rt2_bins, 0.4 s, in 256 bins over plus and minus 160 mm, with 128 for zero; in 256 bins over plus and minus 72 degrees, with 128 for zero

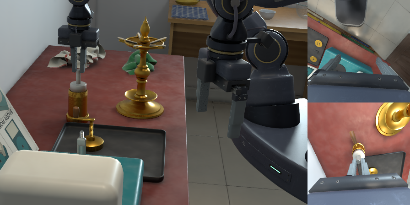R 503 -493 169, 0 0 -100, -87 49 0, 13. L 417 156 281, 0 0 -100, 0 100 0, 110. Base. Camera 892 903 656, -39 -84 -37, -92 39 7

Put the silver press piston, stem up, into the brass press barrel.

0 128 127 124 128 128 128 255 128 128 128 128 128 128 0 128 128 128
